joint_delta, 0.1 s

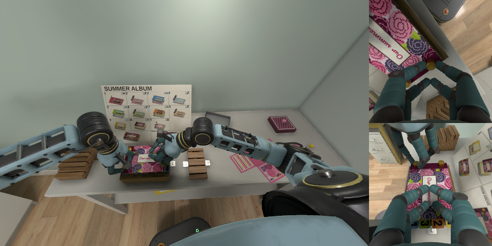R joints 25 45 -46 129 61 -56 78, 398 -6 100, 25 73 -64, 95 -32 0, 0, tips 18 -10 130, 19 6 130, -19 11 130, -19 -9 130. L joints 78 42 -86 118 -105 93 -162, 409 120 90, 8 5 -100, -53 85 0, 14, tips 19 16 131, 19 -15 131, -19 -7 129, -19 7 129. Torso joints 669. Base. Head -20 49. Camera 125 -27 566, 62 -23 -75, -34 -94 0

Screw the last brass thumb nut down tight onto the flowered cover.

R498500499499500502498507t500497500i500506501m500501501r500497501 L499501500501499499504506t500504500i500496500m500496500r500504500 B500500500
